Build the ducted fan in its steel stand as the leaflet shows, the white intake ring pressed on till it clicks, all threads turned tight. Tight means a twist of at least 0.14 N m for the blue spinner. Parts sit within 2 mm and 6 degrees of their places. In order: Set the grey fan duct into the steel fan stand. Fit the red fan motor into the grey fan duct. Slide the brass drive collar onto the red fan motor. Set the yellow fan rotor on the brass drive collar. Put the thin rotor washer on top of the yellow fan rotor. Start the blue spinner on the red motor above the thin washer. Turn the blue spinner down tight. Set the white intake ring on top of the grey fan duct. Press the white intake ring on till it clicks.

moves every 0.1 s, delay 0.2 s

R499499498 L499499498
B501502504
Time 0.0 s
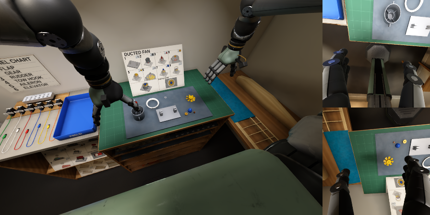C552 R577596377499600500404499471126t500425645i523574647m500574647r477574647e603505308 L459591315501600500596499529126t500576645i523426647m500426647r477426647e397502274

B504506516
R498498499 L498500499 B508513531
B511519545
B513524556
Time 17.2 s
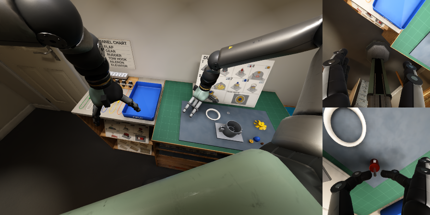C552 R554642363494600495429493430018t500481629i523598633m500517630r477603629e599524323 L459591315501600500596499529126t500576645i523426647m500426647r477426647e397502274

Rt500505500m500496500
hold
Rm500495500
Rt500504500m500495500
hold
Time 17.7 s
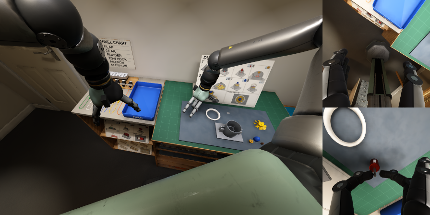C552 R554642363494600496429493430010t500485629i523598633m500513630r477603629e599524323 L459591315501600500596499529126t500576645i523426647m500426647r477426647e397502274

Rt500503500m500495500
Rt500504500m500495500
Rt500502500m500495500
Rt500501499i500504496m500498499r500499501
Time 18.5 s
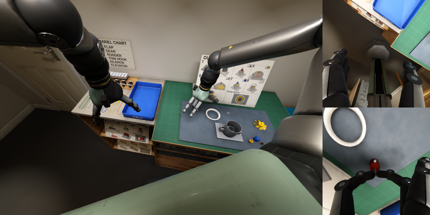C552 R554642363494600495429493430001t500489629i523597634m500507630r477600632e599524323 L459591315501600500596499529126t500576645i523426647m500426647r477426647e397502274

Rt500507496i500495504r500494505
Ri500495504r500493505
Rr500494504
R500498499
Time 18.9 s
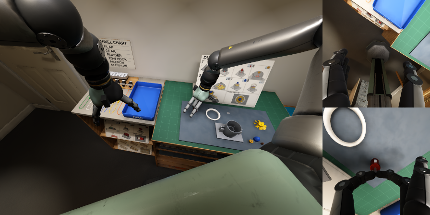C552 R554642363494600495429493430000t500489628i523592638m500507630r477593637e599524323 L459591315501600500596499529126t500576645i523426647m500426647r477426647e397502274

R501490498r500495503
R503479495500498500500
R515472484500493500500r500495503
R528469472500487499500
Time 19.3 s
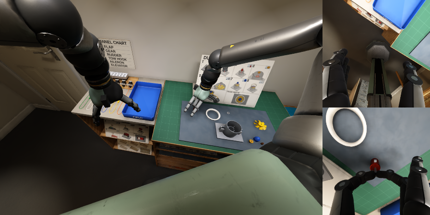C552 R555638363494600496430493429000t500489628i523588641m500507630r477587641e601521320 L459591315501600500596499529126t500576645i523426647m500426647r477426647e397502274

R536471465500481499500
R539474463500478500500e536498459
R539478463500477500500r500498501e536505457
R539481463500476499500e536514456
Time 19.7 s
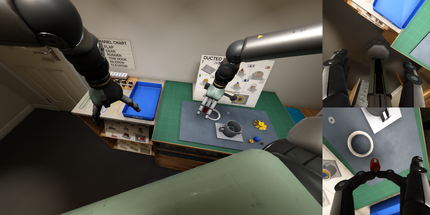C552 R569626350495600495450494414000t500489628i523588641m500507630r477584643e616518304 L459591315501600500596499529126t500576645i523426647m500426647r477426647e397502274

R534485466499478499500e527512462
R530489469499481499500e512492466
R530491470499484499500e500472466
R532494468499487499500e499474464
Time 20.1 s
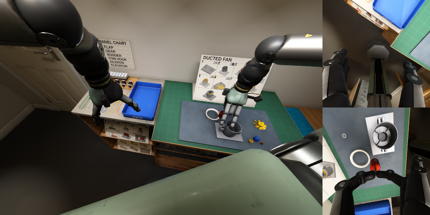C552 R584620336497600494481494402000t500489628i523588641m500507630r477583643e628521285 L458591315501600500596499529126t500576645i523426647m500426647r477426647e396502274

R530502470500490499500e501485468
R519515481500495499500
R508524492
R501522499
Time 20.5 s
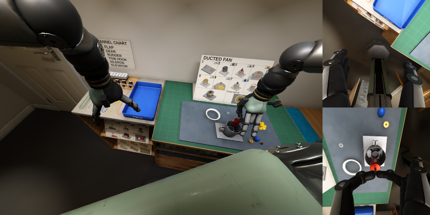C552 R596622325499600494496494400000t500489628i523588641m500507630r477583643e629514273 L459591315501600500596499529126t500576645i523426647m500426647r477426647e397502275

R499514500
R498505499
hold
hold
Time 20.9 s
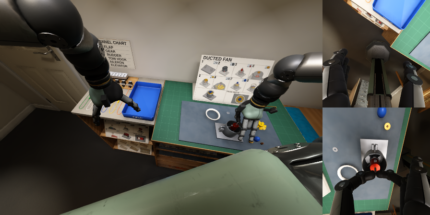C552 R596629325499600493495493400000t500489628i523588641m500507630r477583643e630518275 L458591315500600500596500529126t500576645i523426647m500426647r477426647e396502274

R500499498
hold
hold
R498501500500501501500
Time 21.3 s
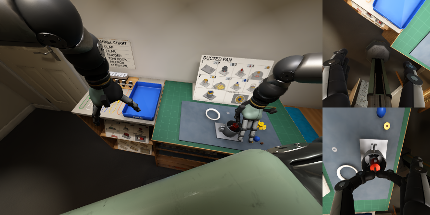C552 R596629325499600493495493400000t500489628i523588641m500507630r477583643e630518276 L458591315501600500596499529126t500576645i523426647m500426647r477426647e397502275

R498502501
R499503500
R499504499
R499505499
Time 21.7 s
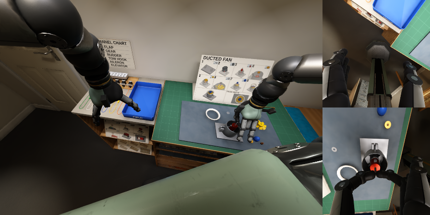C552 R596631325498600493495493400000t500489628i523588641m500507630r477583643e631519277 L458591315501600500596499529126t500576645i523426647m500426647r477426647e396502274

R499505499
R499504498501500500500
R500504498
R500504498
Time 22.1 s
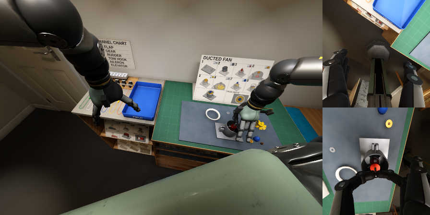C552 R596633325498600494495494400000t500489628i523588641m500507630r477583643e631520277 L458591315501600500596499529126t500576645i523426647m500426647r477426647e396502274

R499504499
R499504499
R499505499
R499505499
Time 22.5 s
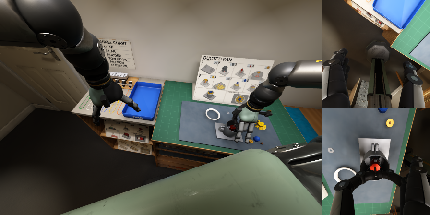C552 R596636325498600494495494400000t500489628i523588641m500507630r477583643e632522278 L458591315501600500596499529126t500576645i523426647m500426647r477426647e396502274

R500504499
R500502499
R499502498
R499502498
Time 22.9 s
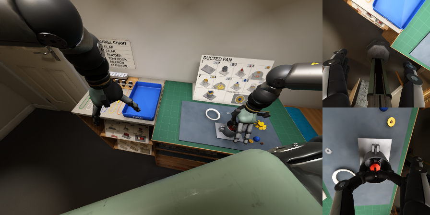C552 R596638325498600494495494400000t500489628i523588641m500507630r477583643e632524279 L458591315501600500596499529126t500576645i523426647m500426647r477426647e396502274

hold
R499500499
Rt500505497i500501499m500492495r500499500
Rt500501500i500501500m500497499
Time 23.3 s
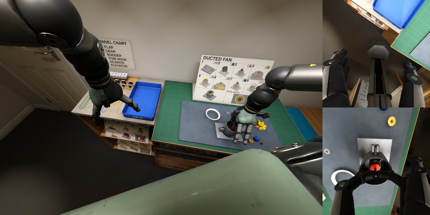C552 R596639325498600494495494400000t500489628i523587641m500507630r477583643e632524280 L458591315501600500596499529126t500576645i523426647m500426647r477426647e396502274

Rt500499500m500501500r500501500
Ri500501499r500501500
Rt500499500
Rt500498500i500499501m500501500
Rt500496500i500498502m500503500
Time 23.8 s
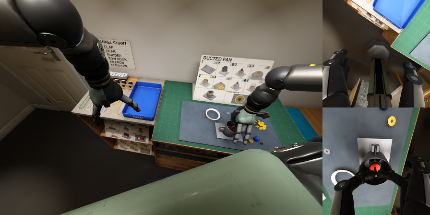C552 R596639325498600494495494400003t500488629i523587641m500509630r477583643e632524280 L458591315501600500596499529126t500576645i523426647m500426647r477426647e397502275

Rt500494500i500499501m500504500
Rt500494500i500501500
Rt500494500m500501499
hold
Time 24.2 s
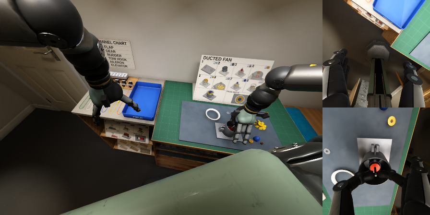C552 R596639325498600494495494400009t500485628i523587642m500512630r477583644e632524280 L458591315501600500596499529126t500576645i523426647m500426647r477426647e397502275

Rt500496501
hold
R500497499t500498502
R501489498
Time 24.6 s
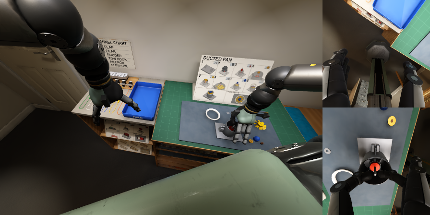C552 R596639326498600494495494400012t500482627i523586642m500512629r477583644e632524280 L459591315501600500596499529126t500576645i523426647m500426647r477426647e397502275

R508483494500499500500t500497501i500507495m500505501r500508495
R524483484502496500500t500495500i500512491m500508501r500514491
R537491475503493500500i500510493m500509501r500514490
R545504471503491499500t500497500r500512491
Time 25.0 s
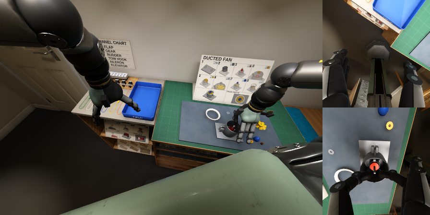C552 R601634322498600495497495400018t500479629i523589640m500515630r477589640e630516273 L458591315501600500596499529126t500576645i523426647m500426647r477426647e397502274

R544517473503491499500i500510492r500504496
R536527479503493499500r500504497
R523530486502495500500i500504496m500501500r500505496
R510525493i500503497
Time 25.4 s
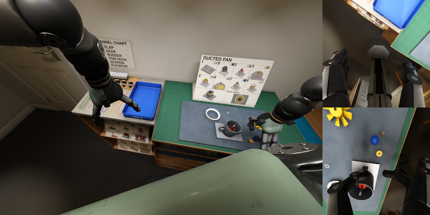C552 R619640313499600500509500400027t500476629i523600632m500521631r477598633e629511264 L459591315501600500596499529126t500576645i523426647m500426647r477426647e397502275

R502516497
R499507498500500499500i500503498
Rr500502498
Ri500503497
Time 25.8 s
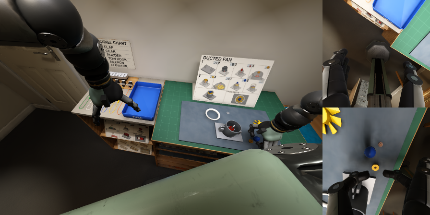C552 R621649311499600500512501401028t500476629i523600632m500522631r477601631e631515266 L458591315501600500596499529126t500576645i523426647m500426647r477426647e396502274

hold
R499501499
R499507499
R499511499
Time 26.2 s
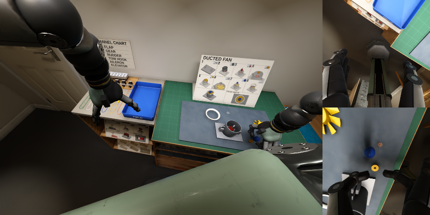C552 R621649311499600500512500401028t500476629i523602629m500522631r477601631e631516266 L458591315501600500596499529126t500576645i523426647m500426647r477426647e396502275

R499511499
R499508498
hold
hold
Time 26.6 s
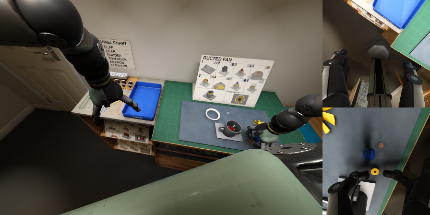C552 R621654311499600500512500401028t500476629i523603629m500522631r477601631e633519268 L458591315500600500596499529126t500576645i523426647m500426647r477426647e396502275

Rt500501500m500499500r500502498
R500499500t500505500m500495500
hold
Rm500495500r500502498
Rt500503500m500495500
